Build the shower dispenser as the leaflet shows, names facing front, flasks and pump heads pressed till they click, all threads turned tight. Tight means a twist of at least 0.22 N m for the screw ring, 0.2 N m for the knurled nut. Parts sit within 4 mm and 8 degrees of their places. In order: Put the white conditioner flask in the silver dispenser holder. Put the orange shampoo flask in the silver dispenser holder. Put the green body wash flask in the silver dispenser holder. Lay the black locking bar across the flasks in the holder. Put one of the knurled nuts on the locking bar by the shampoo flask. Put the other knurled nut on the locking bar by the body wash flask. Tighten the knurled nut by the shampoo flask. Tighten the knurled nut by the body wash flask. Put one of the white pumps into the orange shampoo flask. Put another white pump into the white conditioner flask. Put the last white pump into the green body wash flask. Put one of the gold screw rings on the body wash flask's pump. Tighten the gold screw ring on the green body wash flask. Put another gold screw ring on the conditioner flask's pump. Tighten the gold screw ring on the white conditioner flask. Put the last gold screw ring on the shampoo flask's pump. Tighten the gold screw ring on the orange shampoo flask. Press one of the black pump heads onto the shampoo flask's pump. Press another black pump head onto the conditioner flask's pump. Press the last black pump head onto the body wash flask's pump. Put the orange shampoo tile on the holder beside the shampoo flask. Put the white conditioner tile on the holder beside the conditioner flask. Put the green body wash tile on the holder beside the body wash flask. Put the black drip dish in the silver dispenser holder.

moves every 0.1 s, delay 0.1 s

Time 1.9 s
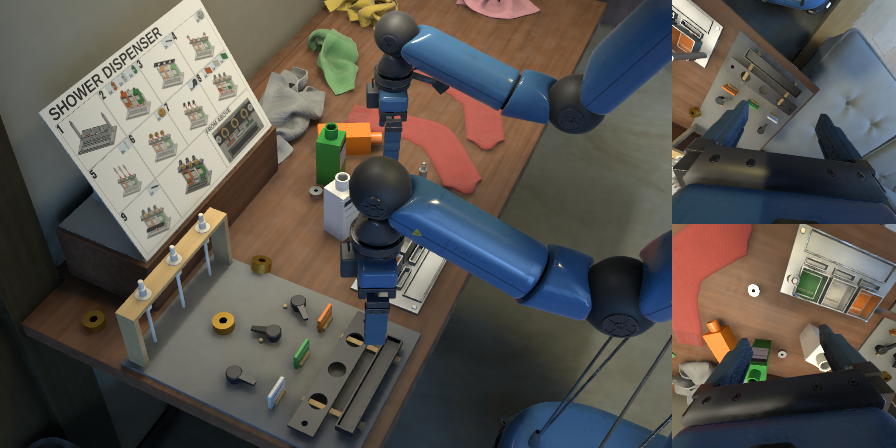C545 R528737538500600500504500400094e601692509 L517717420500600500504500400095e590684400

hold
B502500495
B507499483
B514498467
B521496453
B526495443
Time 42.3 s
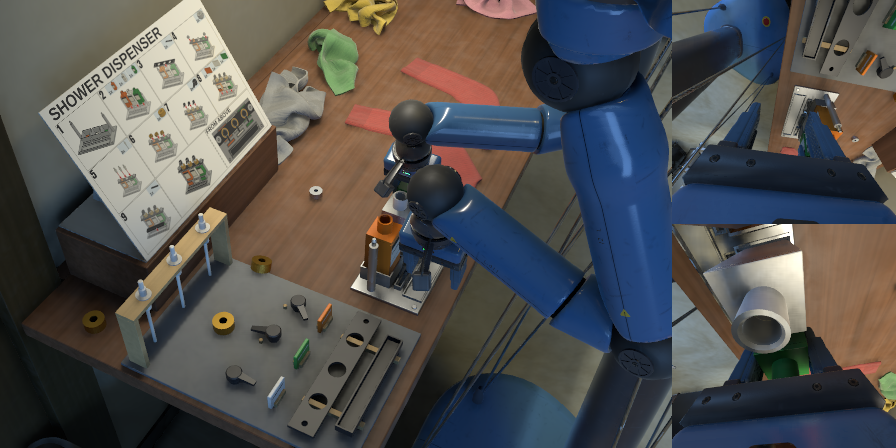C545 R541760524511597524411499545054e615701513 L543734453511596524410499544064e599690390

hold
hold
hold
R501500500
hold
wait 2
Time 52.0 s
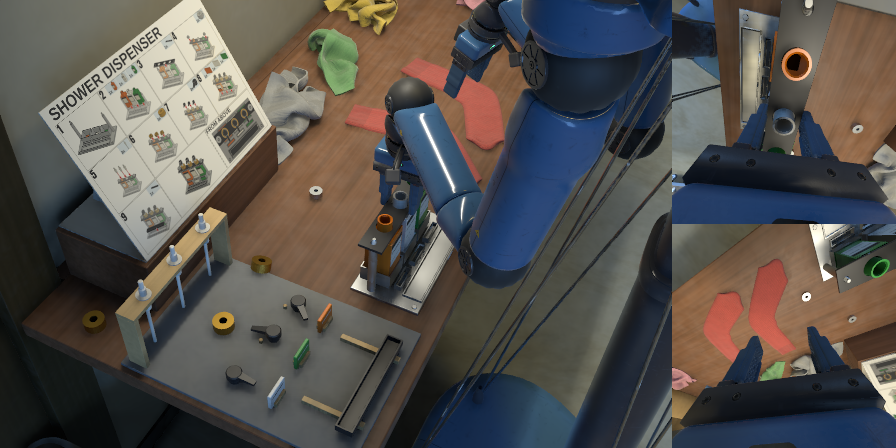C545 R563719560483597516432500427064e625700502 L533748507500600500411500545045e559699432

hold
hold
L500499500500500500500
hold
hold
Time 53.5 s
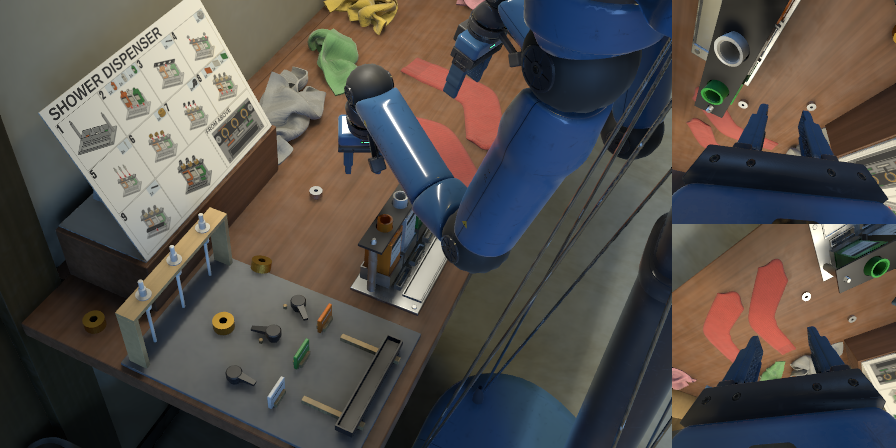C545 R563719560483597516432500427064e625700502 L512744526497595532400500490044e552697439

L469534527512480503500
L473533523511482504500
L479530517509486504500
L486527511506490503500
L492522506504493502500
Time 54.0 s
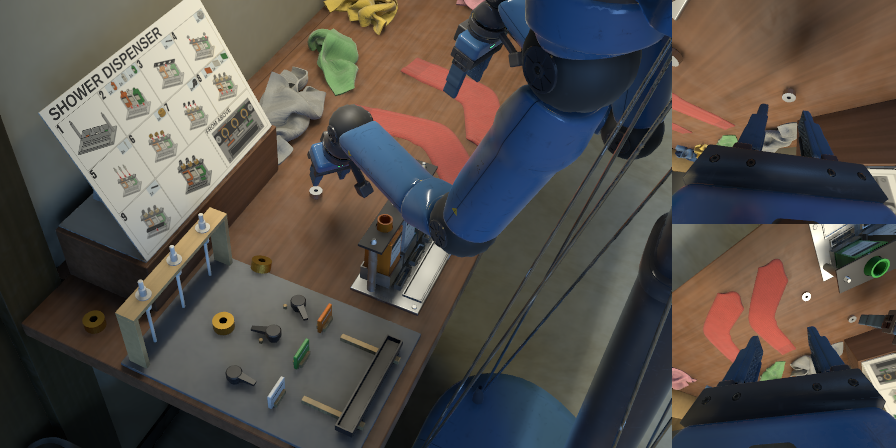C545 R563719560483597516432500427064e625700502 L497762539479586546409500458044e548695445

L497516502502496502500
L500508500
hold
hold
L500500500
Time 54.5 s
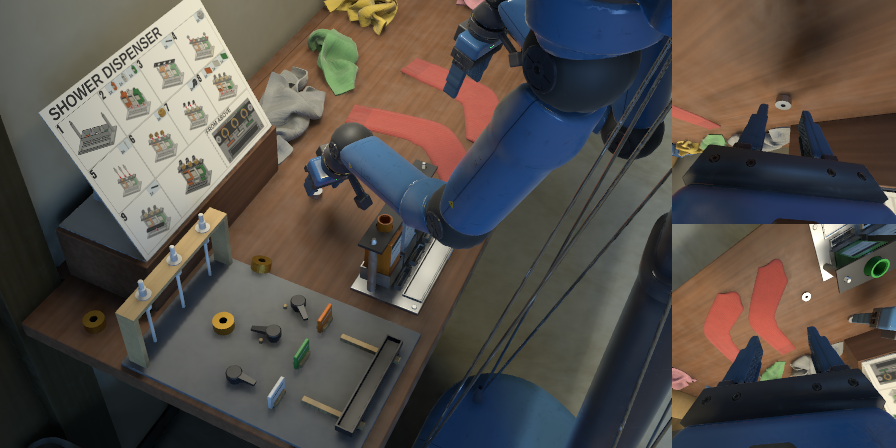C545 R563719560483597516432500427064e625700502 L496767540475585547411499454044e548695446

hold
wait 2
L498507505
L496515510501500499500
L495518511
L494517510
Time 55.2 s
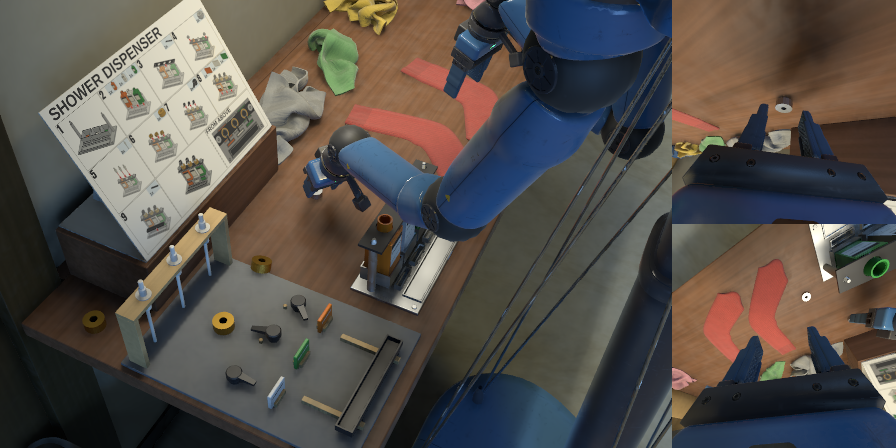C545 R563719560483597516432500427064e625700502 L494772543476585548411501454044e545692452

L495513508
L497509505
L500504502
hold
hold
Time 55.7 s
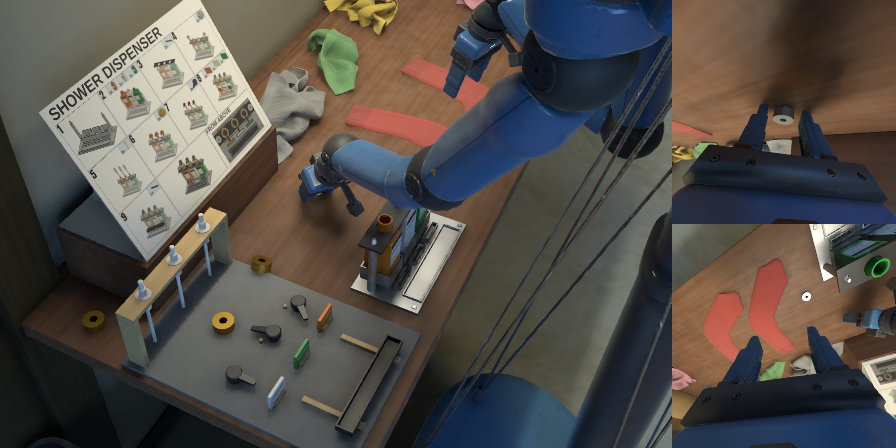C545 R563719560483597516432500427064e625700502 L493777546476585548411501454044e541688458

L500500500
L500500500500500500460
L500500500500500500460
L500500500500500500460
L500500500500500500463
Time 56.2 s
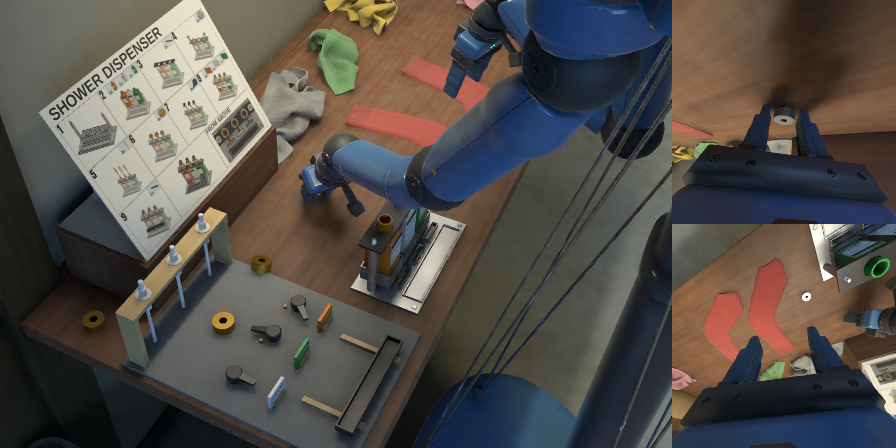C545 R563719560483597516432500427064e625700502 L493777546476585548411501454027e541688458

hold
hold
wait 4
R495511499499498498480 L500486499
R490523498498495497500 L500471498500499500500
R486533496497493497500 L502461494500498500500
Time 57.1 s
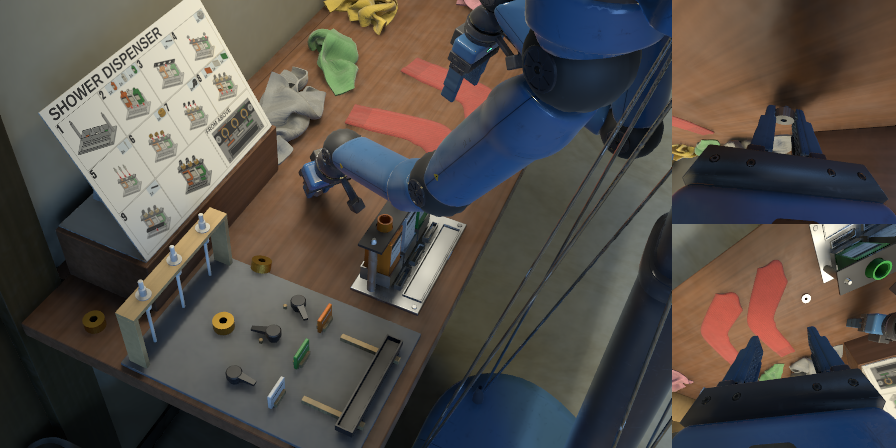C545 R561725560485598514435501424059e624700503 L493771546475585547412501453026e544690454

R482539495497492496500 L505456489500498500500
R480545495496490495500 L509455479500497500500
R479548495496489495500 L513458468500495500500
R479548495496489495500 L516466460500495500500
R480546496497490495500 L518473455500495500500
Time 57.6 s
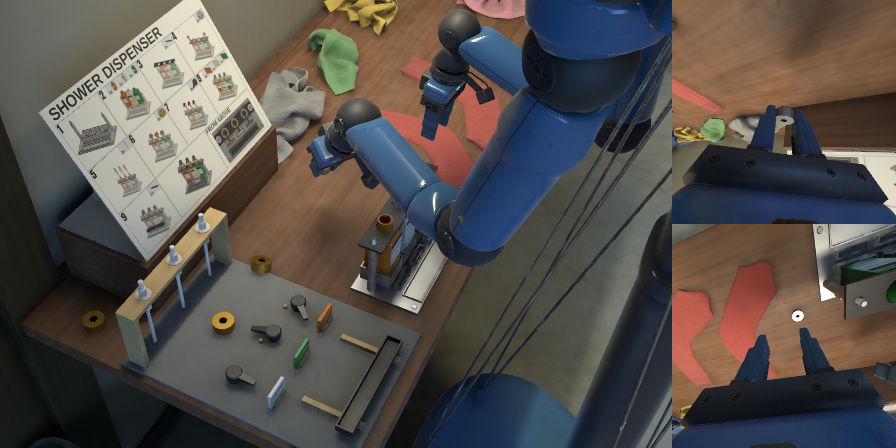C545 R550750557493600504450500413044e619701509 L499748532472585546415501447026e554698435

R483540496498491496500 L519478451500494500500
R486532497498493496500 L521482449500494500500
R490523498498495497500 L521483449499494500500
R493515498499496498500 L521483449499494500500
R496508499 L521484450500494500500
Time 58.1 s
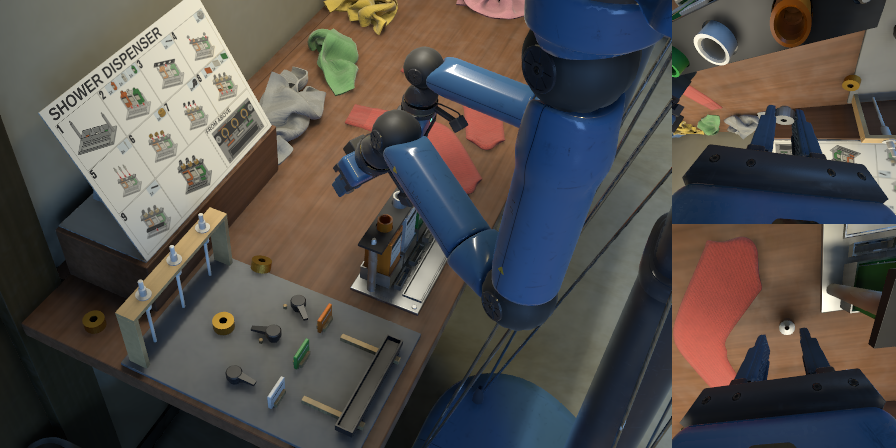C545 R543766555500600500461501408044e611701514 L510737504467585542422500438026e568701410

L520486452500495500500
L517492457500495500500
R501500499 L514501465500495500500
L509508477
L505512489500499500500
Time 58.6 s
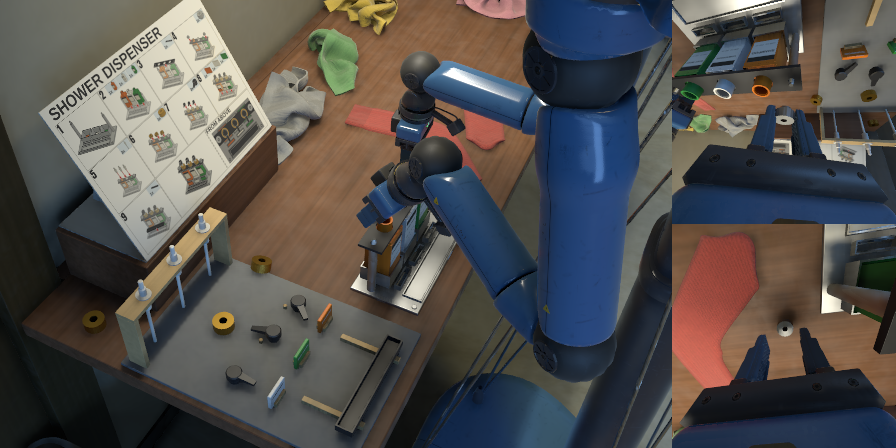C545 R542767555500600501462501408044e611701514 L519735483464585539427501432026e579696391

L502510496
hold
hold
L500500500
hold
hold
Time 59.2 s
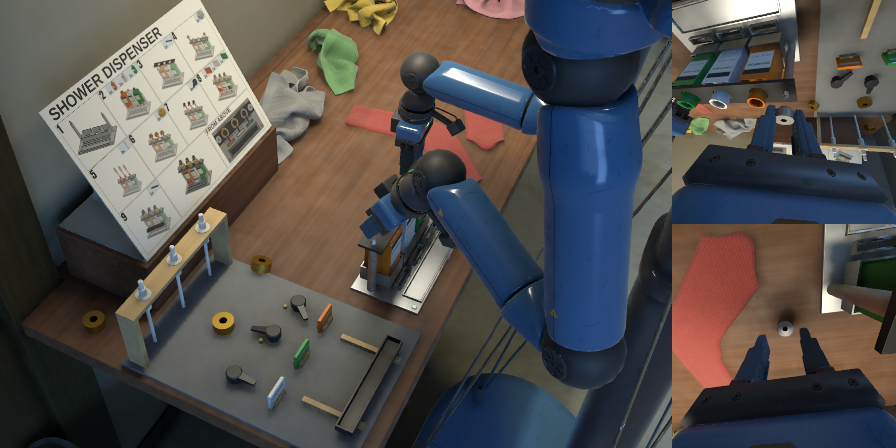C545 R542767555500600501462501408044e611701514 L520738482464585539427501431026e580695390

R500509500
R501518499
R501520499499499501500
R500519499
R500516499
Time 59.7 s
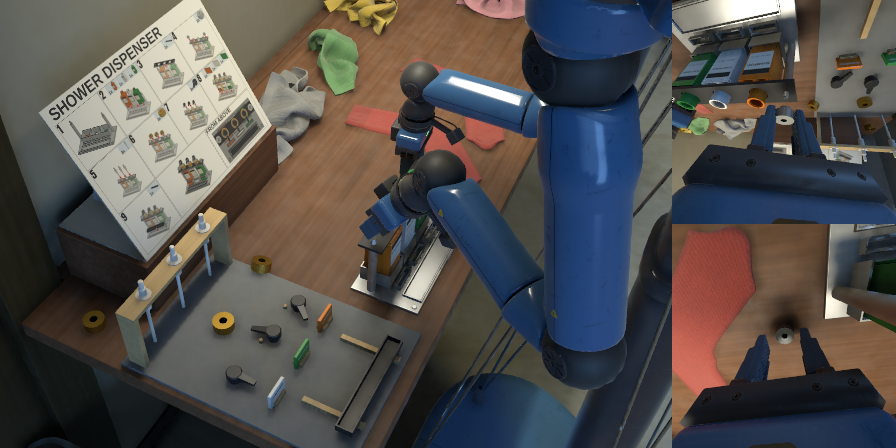C545 R543775555500600500462500407044e610701515 L520738482464585539427501431026e580696390

R500511500
R500505500
hold
hold
R500500500500500500460
R500500500500500500460
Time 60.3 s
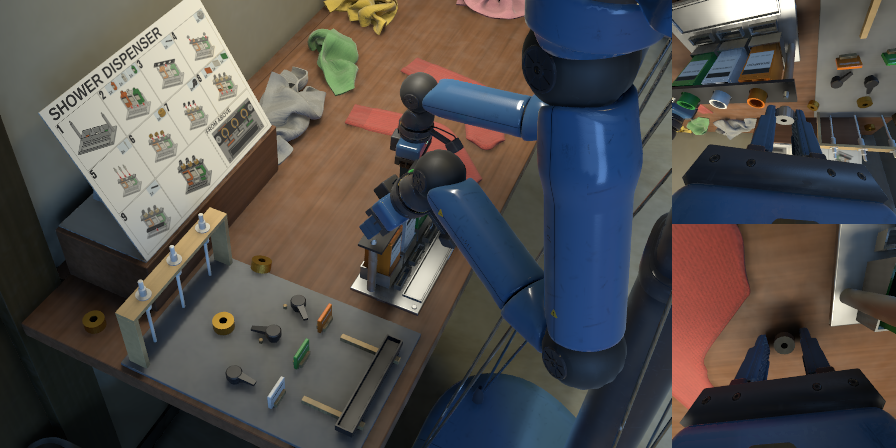C545 R543779555500600500462499407044e610701515 L520738482464585539427501431026e580696390

R500499500500500500460
hold
R500500500500500500462
hold
hold
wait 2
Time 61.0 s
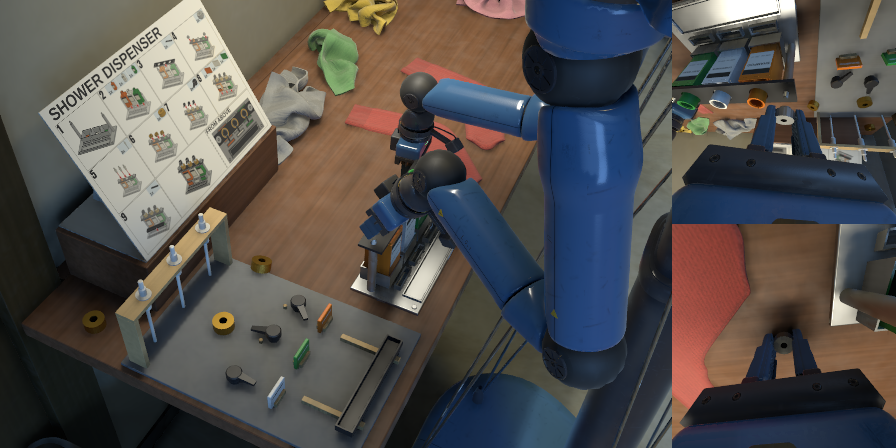C545 R543779555500600500462499407026e609701515 L520738482464585539427501431026e580695390

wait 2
R500484500500499500500
R500467500500497500500
R501452498500494500500
R501443495500490499500
R501439490500485499500
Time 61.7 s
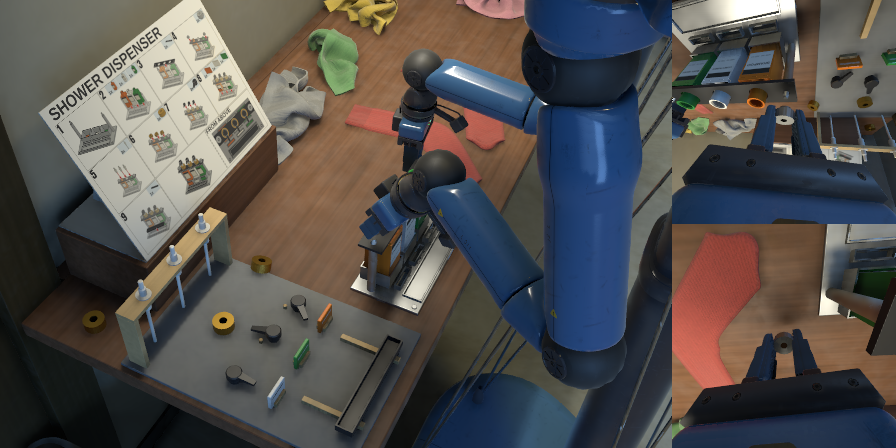C545 R543759554500600500471500404026e612701513 L520738482464585539427501431026e580696390

R502441485500481500500
R503452476500474500500
R504465468500469499500
R504483467500470499500
R503498470499474500500
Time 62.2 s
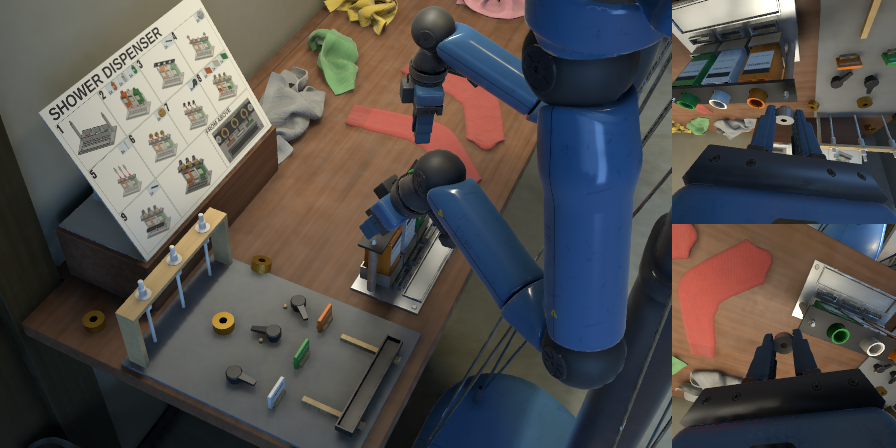C545 R544737540500600501520501402026e616701512 L520738482464585539427501431026e580696390

R503505476499481500500
R502506483500487500500
R501504492500493500500
R500501498
hold
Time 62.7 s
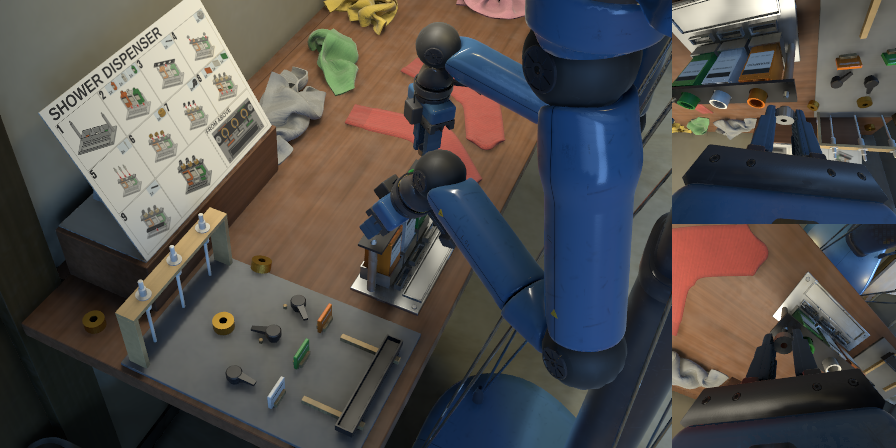C545 R545739532500600500540500408026e620701511 L520738482464585539427501431026e580696390

hold
hold
L500506501499499500500
L501513501
L501514501
L500511500
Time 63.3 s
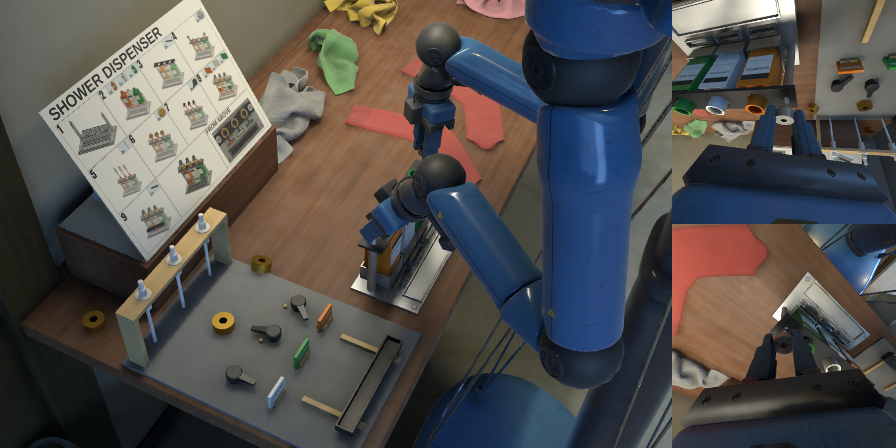C545 R545739533500600500540500408026e620701511 L520742483464585538428500431026e579696390

L500506499
hold
hold
R500507499
R500515499499500499500
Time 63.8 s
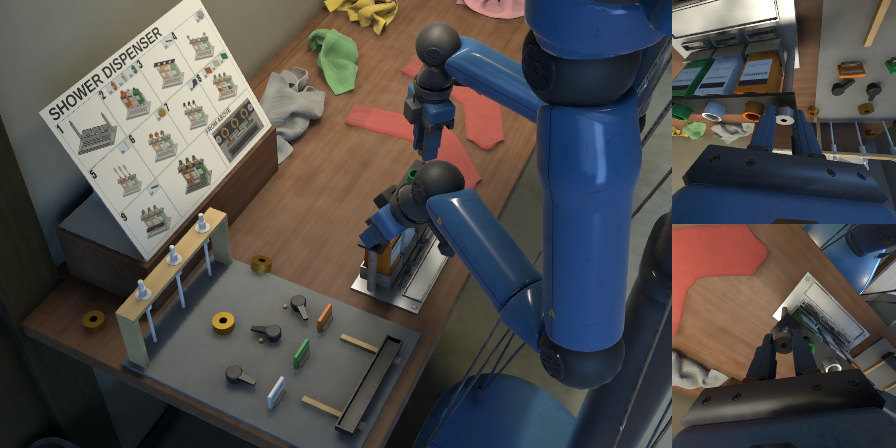C545 R545740532500600500540500408026e620701511 L520744482463585538428500431026e579696390

R500515500
R500511500
R501506499
R500503500501500501500
hold
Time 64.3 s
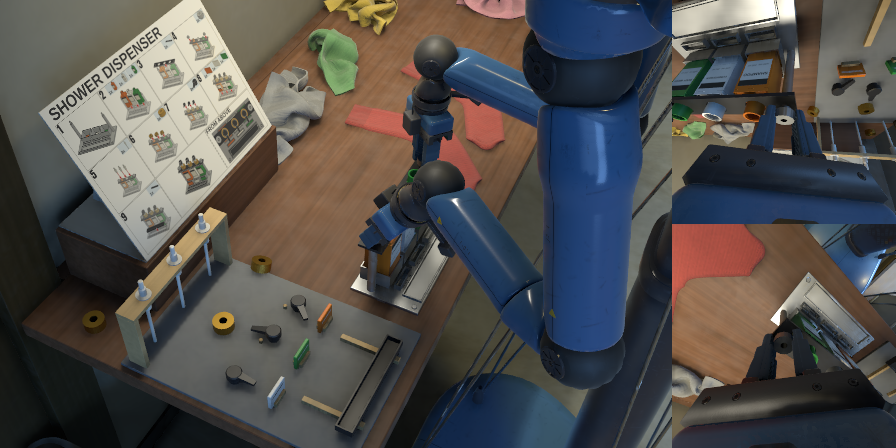C545 R546745532501600500540499408026e621701511 L520744482463585538428500431026e579696390

hold
L501500500500500500510
L501500500500500500506
hold
L500500500
hold
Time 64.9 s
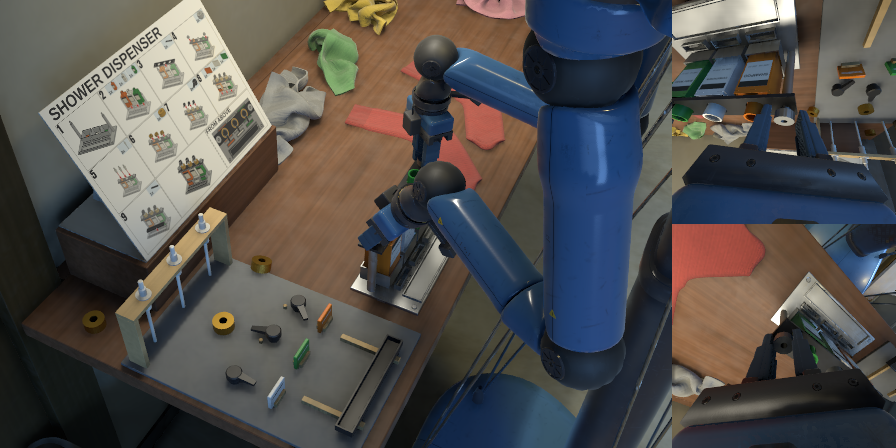C545 R546745532500600500540500408025e621701511 L520744482463585538428500431032e579696389

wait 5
L499499501
hold
hold
hold
L500500500494500495500
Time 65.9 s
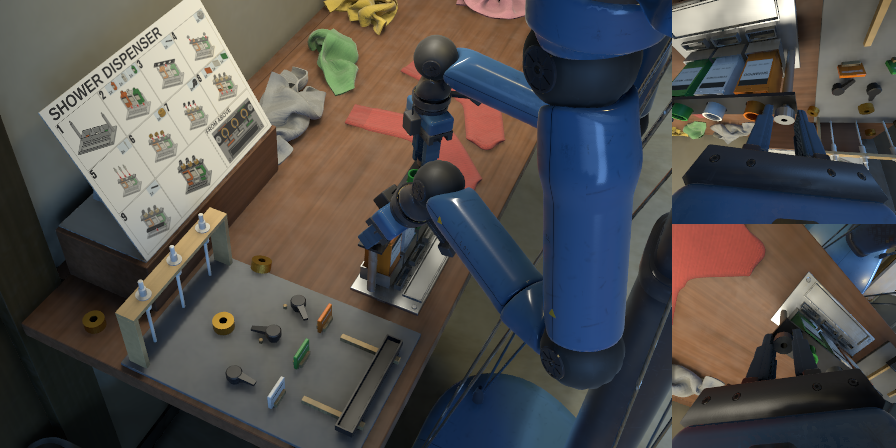C545 R546745532500600500540500408025e621701511 L520743483463585538428500431032e579696390

L500500500488500489500
L499500500485500487500
L500501500484500486500
L500502500484500485500
L500503499485500486500
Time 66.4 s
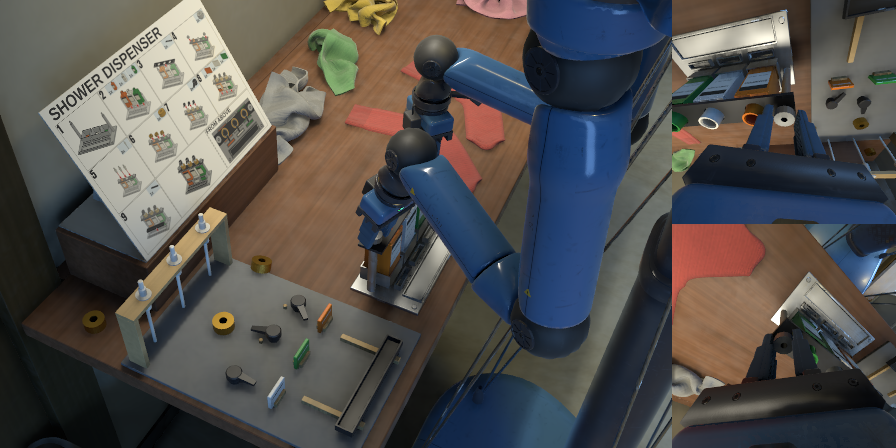C545 R545745532500600500540500408025e621701511 L520744482486598514428500431032e570700408

L500502499487500488500
L501502500491496491500
L500501500496478495500
L500500500499459498500
L500500500500451500500
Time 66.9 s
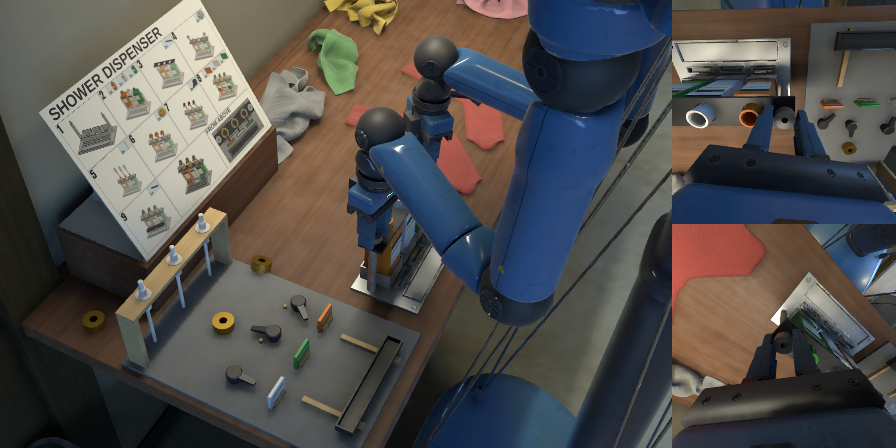C545 R545745532500600500540500408025e621701511 L520745482500600500454500411032e564701417

L500500500500450500500
L500500500500449500500
L499500500500449500500
L500500500500449500500
L500500500500449500500
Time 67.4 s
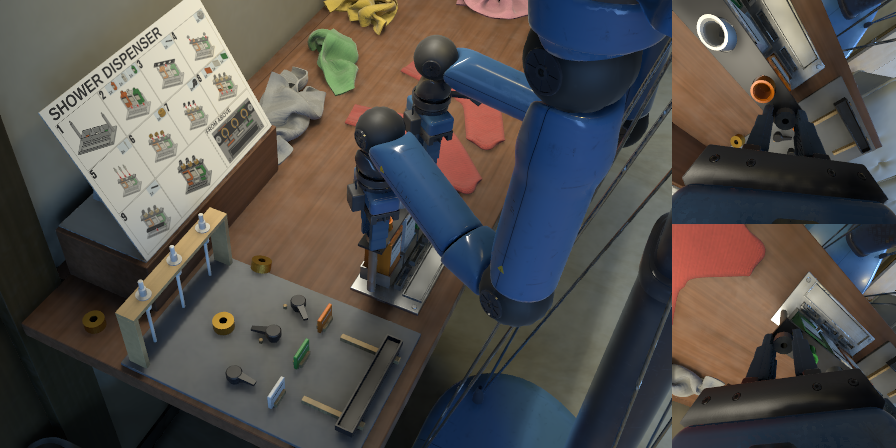C545 R545745532500600500540500408025e621701511 L520745482500600500548500412032e564701417

L500500500500450500500
L500500500500450500500
L500500500500449500500
L499500501500449500500
L499500501500449500500
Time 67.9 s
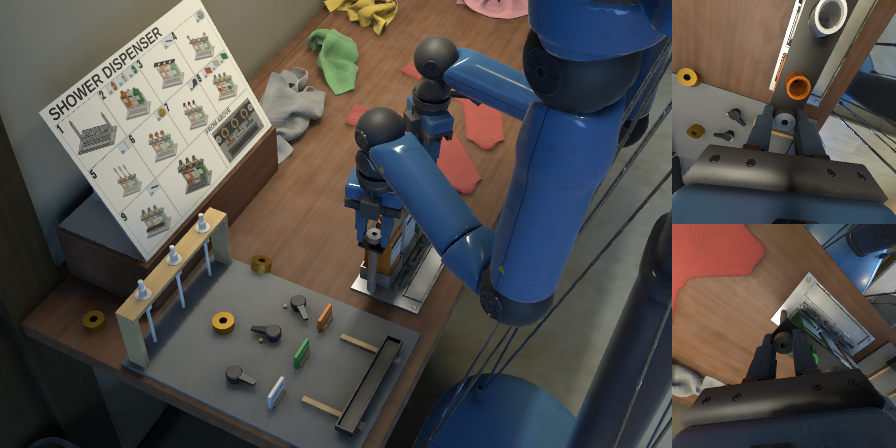C545 R545745532500600500540500408025e621701511 L520745482500600500600500490032e564701417

L500500500500453500468
L500500500500471500500
L500500500500490500500
hold
hold
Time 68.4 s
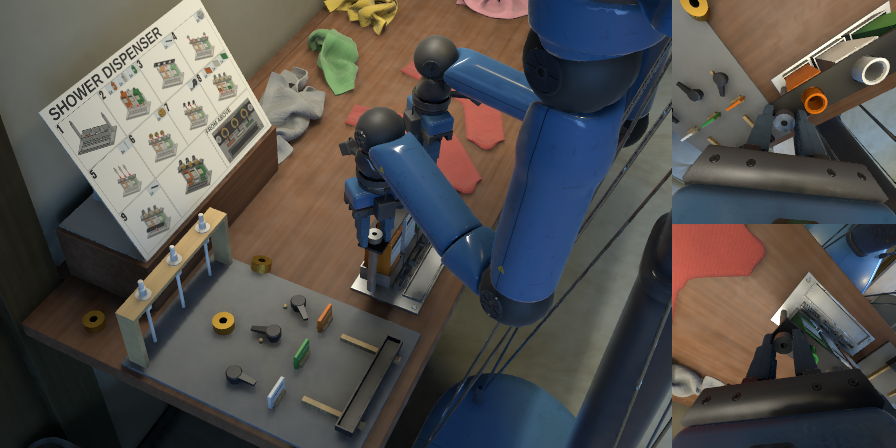C545 R545745532500600500540500408025e621701511 L520745482500600500594500535026e564701417

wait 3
L499501500
hold
hold
R499501500500515500500 L499501500499525500500
R499501500500530500500 L499501500500550500500
R499502500500536500500 L499501500500557500500
R499502500500536500500 L498501500500558500500
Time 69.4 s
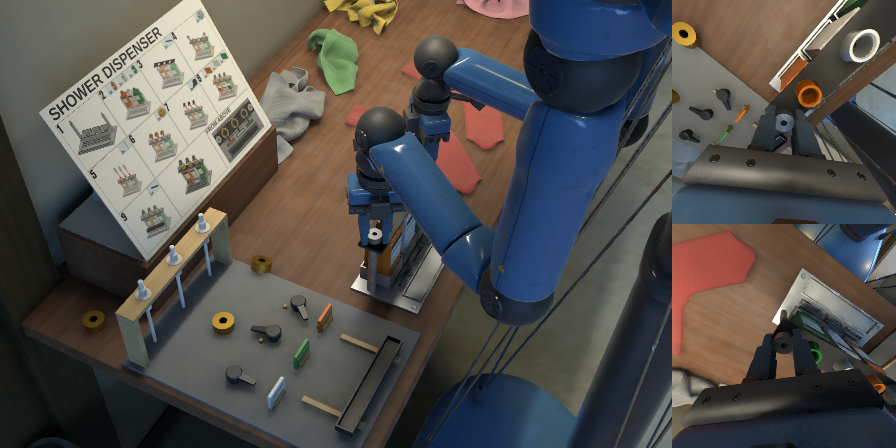C545 R545745532500600500512500401025e621701511 L520745482500600500599500488026e564701417

R499502500500536500500 L498501500500559500500
R499502500500537500500 L498501500500559500500
R500502500500537500500 L498501500500559500500
R500502500500537500500 L497501501500559500500
R499502500500536499500 L497501501500559500500
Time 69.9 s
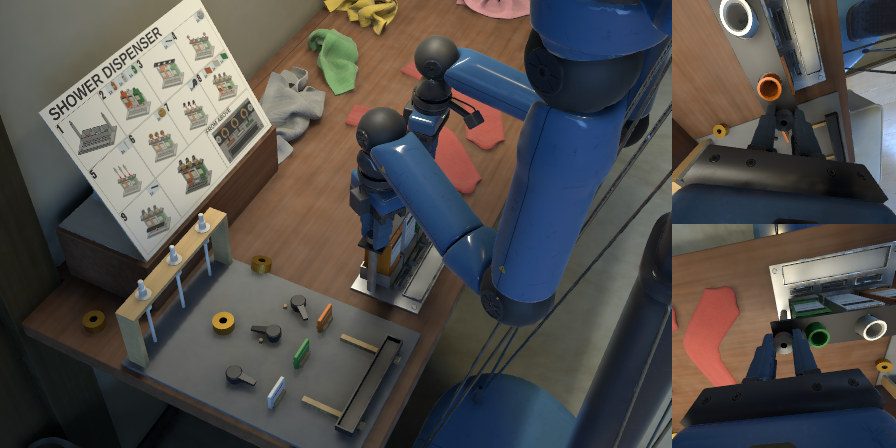C545 R545745532500600499446499416025e621701511 L521745482500600500533500406026e564701417

R499502500500536499500 L497501501500559500500
R499502500500537500500 L497501501500559500500
R499502500500536500500 L497501502500558500500
R499502500500536500500 L497501502500558500500
R499502500500537500500 L497501502500559500500
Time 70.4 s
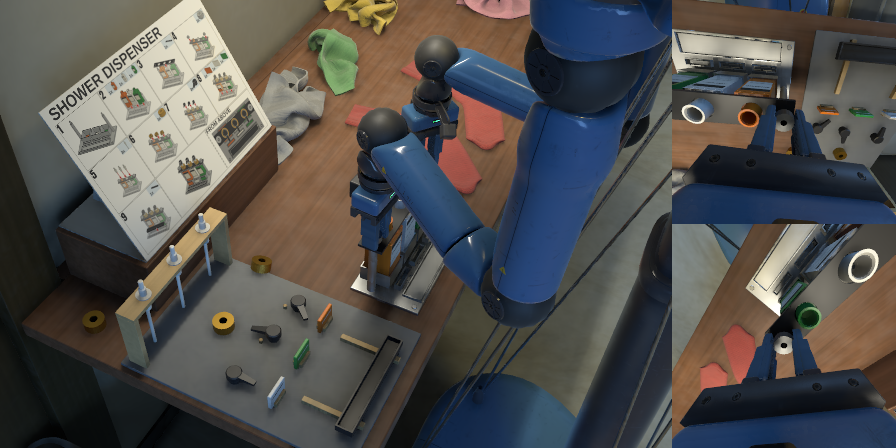C545 R545745532500600500405500469025e621701511 L521745481500600500430500428026e565701417

R499502500500537500500 L497501503500559500500
R499502500500536500500 L498501503500559500500
R499502500500536499500 L498501503500559499500
R499502500500536500500 L498501503500559499500
R499502500499536500500 L499501503500559500500
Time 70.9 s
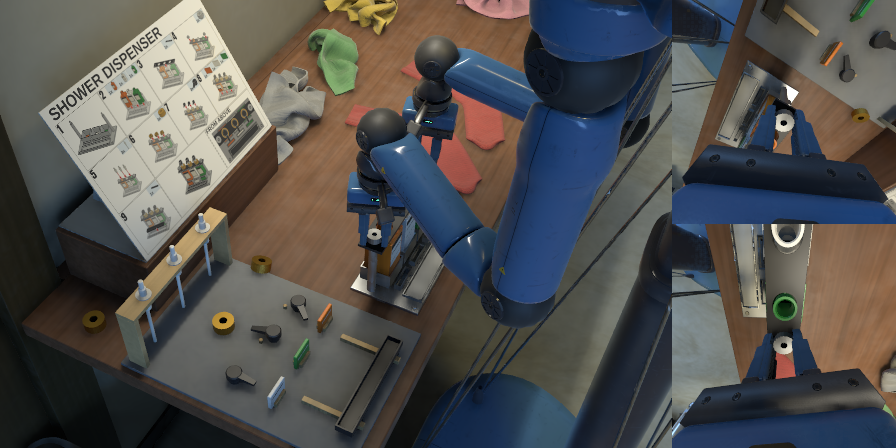C545 R545745532500600500407500537025e621701511 L520745481500600499405500531026e564701417

R499502500499537500500 L499501503501559500500
R499502500500537500500 L499501503500559499500
R499502500500536500500 L500501502500558499500
R499502500500536500500 L500501502500558499500
R499502500500536500500 L500501502500559499500
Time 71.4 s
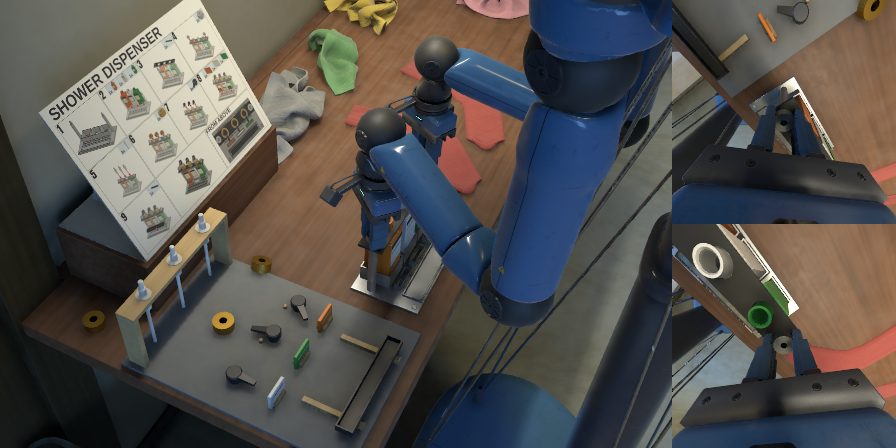C545 R546745532500600500452500588025e621701511 L520745482499600499486500599026e564701417

R499502500500536500500 L500501502500559499500
R499502500500534500510 L500501501500555499510
R499502500500522500506 L500501501500534499507
L500501501500512499500
hold
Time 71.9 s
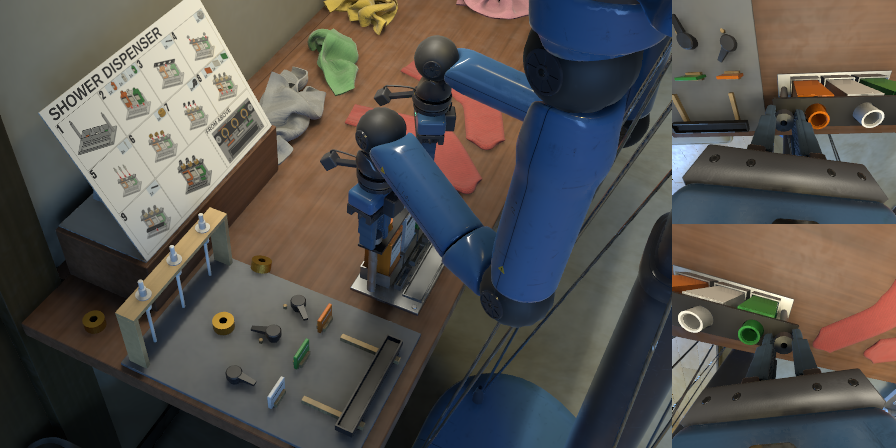C545 R546745532500600500503500600025e621701511 L520745482499600500565500576026e564701417

hold
L500500500500500500500
L500500500
hold
R501500500
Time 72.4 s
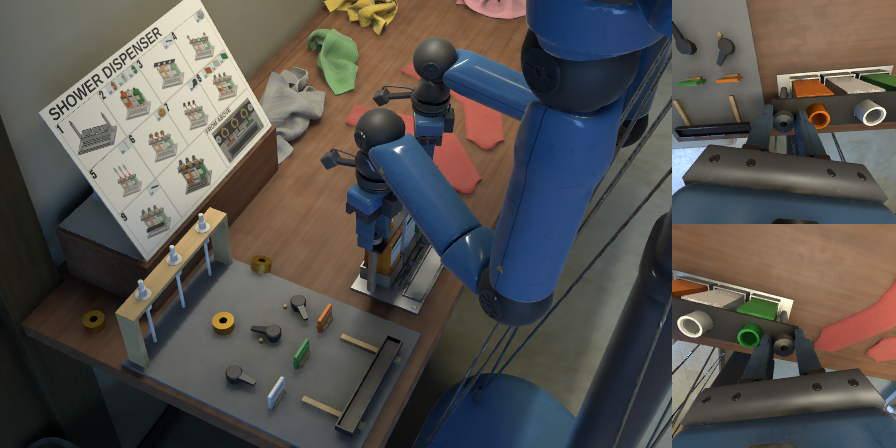C545 R545746532500600500504500600031e621701511 L520746482500600500566500575033e564701417

hold
hold
R500500500500475500500 L500500500500475500500
R500499500500451500500 L500500500500450500500
R500499500500443500500 L500499500500443500500
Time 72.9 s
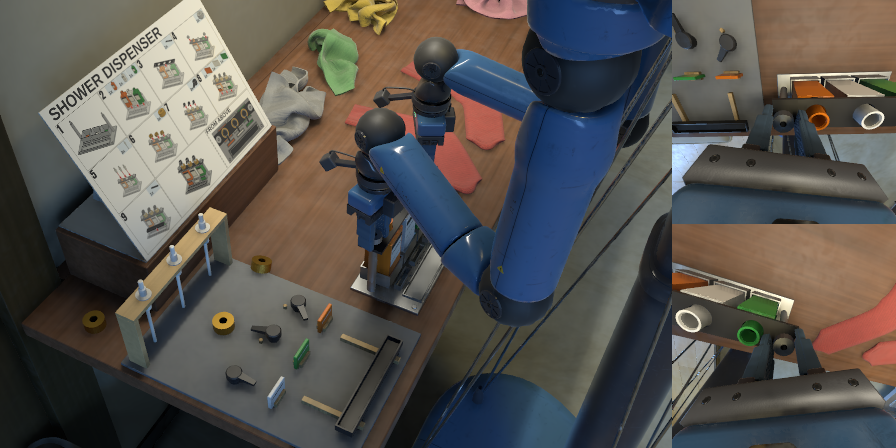C545 R545746532500600500477500597031e621701510 L520746482500600500544500590033e564701417

R500500500500442500500 L500499500500443500500
R500500500500442500500 L500500500500442500500
R500500500499442500500 L500500500500442500500
R500500500499442500500 L500500500500442500500
R500500500500442500500 L500500500500442500500
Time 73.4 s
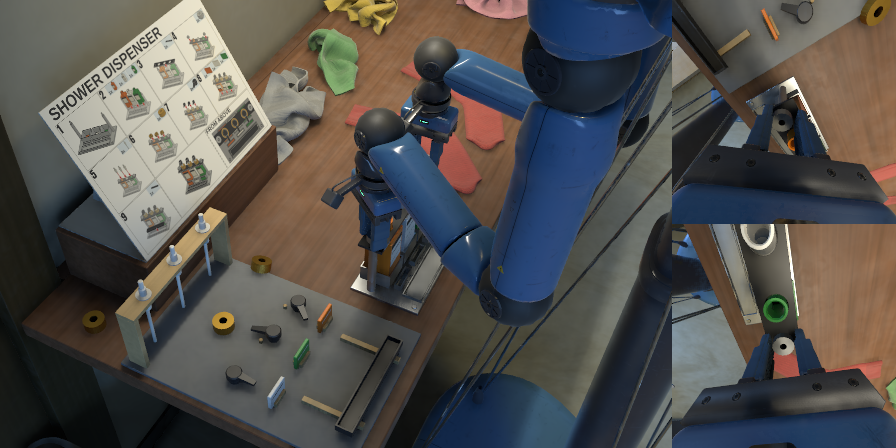C545 R545746532500600499403500523031e621701511 L520746482500600500439500580033e564701417

R500499500500442500500 L500500500500442500500
R500499500500442500500 L501500500500442500500
R500500500500442501500 L501499500500442500500
R500500500500442500500 L500499500499442500500
R500500500500442500500 L500500500499442500500
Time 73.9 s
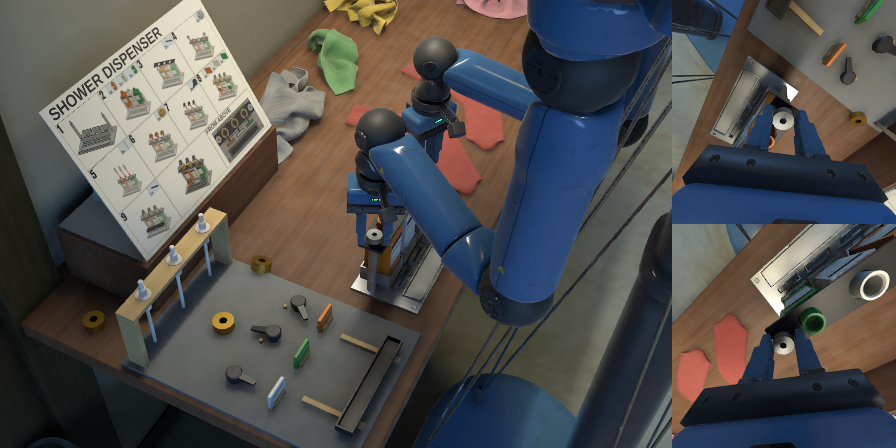C545 R545746532500600500437500423031e621701511 L520745482500600500402500481033e564701417

R500500500500442500500 L500500500500442500500
R501500500500442500500 L500500499500442500500
R500499500500442500500 L500500499500442500500
R500499500500442500500 L500500500500442501500
R500500500500442500500 L500499500500442501500
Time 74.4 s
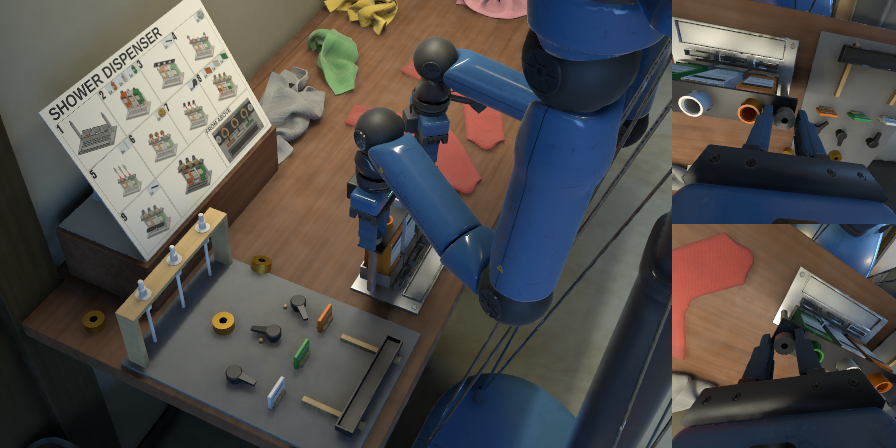C545 R545745532500600500541500409031e621701511 L520746482500600500474500403033e564701417

R500500500500442500500 L500499500500442500500
R500500500500442500500 L500500500500442500500
R500499500500442500500 L500500500500442500500
R500499500500442500500 L500500500500442500500
R500500499500442501500 L500500500500442501500
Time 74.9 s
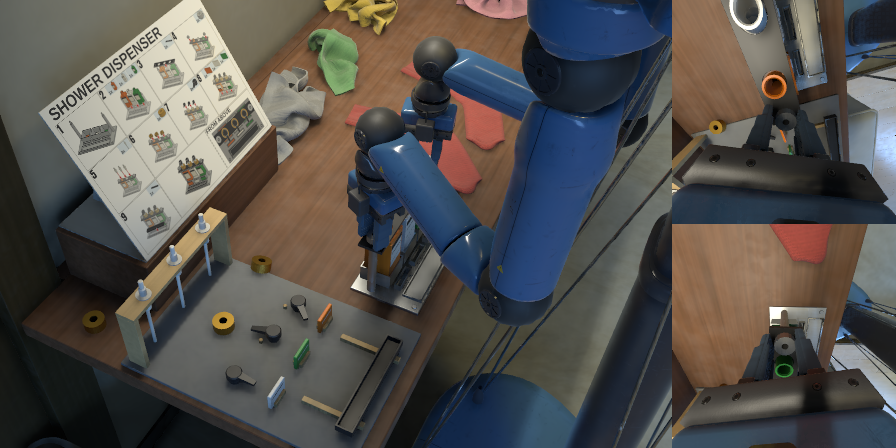C545 R545745532500600500600500497031e621701511 L520745482500600500575500434033e564701417

R500500499499442500500 L500499500500442501500
R501500500500442500500 L501499500500442500500
R500500501500446501468 L500500500500446500468
R500500500500467500500 L500500500500467500500
R500499500500489500500 L500500500500489500500
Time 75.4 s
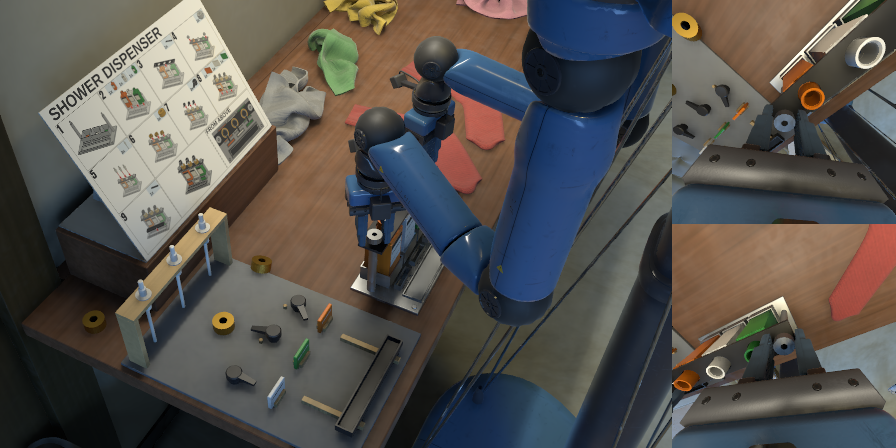C545 R545746532500600500554500584031e621701511 L520745482500600499595500531033e564701417

hold
hold
hold
hold
hold
R500500500500525500500 L499499500500525501500
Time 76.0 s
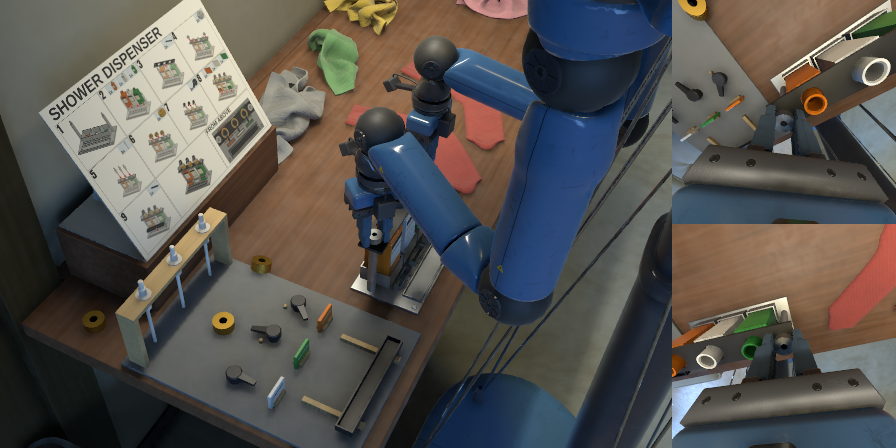C545 R545745532500600500550500587026e621701511 L520745482501600500594500535026e564701417

R500500500500549500500 L499500500500550501500
R500500500500557500500 L499500499500558500500
R500500499500558499500 L498500499501558500500
R500500499500558499500 L498500500501559500500
R500500499500558500500 L498500500500559500500
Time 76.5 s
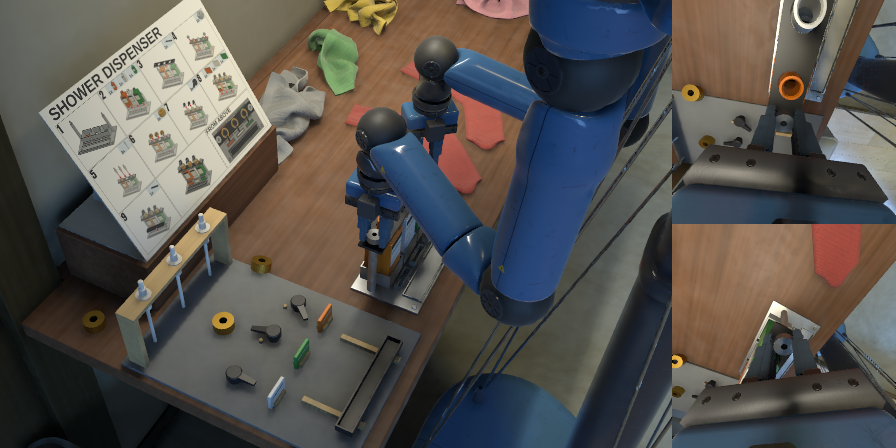C545 R545745533500600500600500501026e621701511 L521745482500600500578500438026e564701417

R500500499500558500500 L497500500500559500500
R499500499500558499500 L497500500500559500500
R499500499500558500500 L497500501500559500500
R499500499500558500500 L496500501500559500500
R498500500499558500500 L496500502501559500500
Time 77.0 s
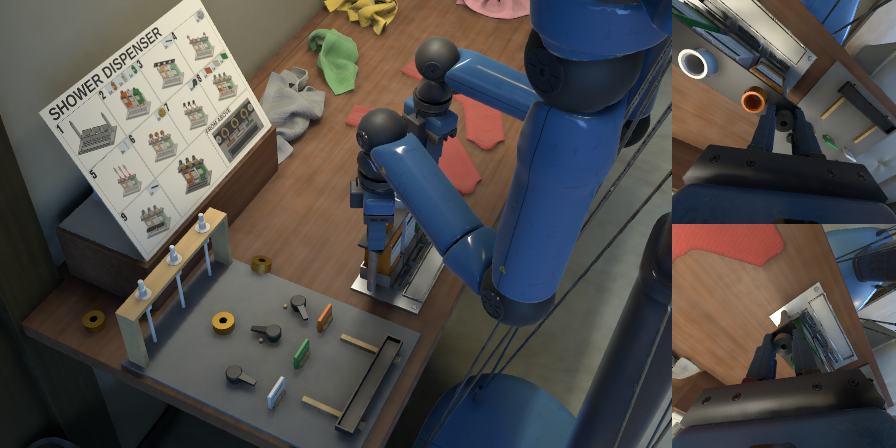C545 R546745532500600500545500411026e621701510 L521746481501600499479499402026e564701417

R498500500499558500500 L496500502501559500500
R498500500500558500500 L497500502501559500500
R498500500500558500500 L497500503501559500500
R498500500499558500500 L497500503501559500500
R498500501500558500500 L498500503501559500500
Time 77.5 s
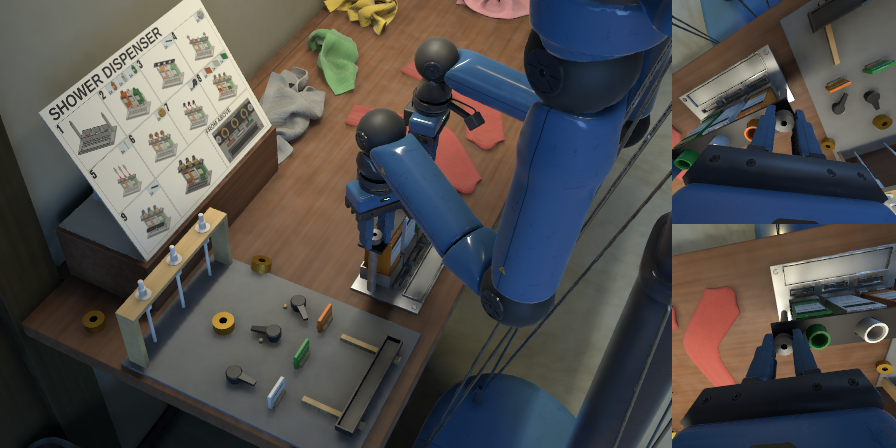C545 R546746532500600500440500420026e621701510 L521746481500600499403500476026e564701417

R498500501500558500500 L498500503501559500500
R498500501500558500500 L498500503501559500500
R499500501500558500500 L499500503501559499500
R499500501500558500500 L499500503500559499500
R499500501500559500500 L500500503500560500500
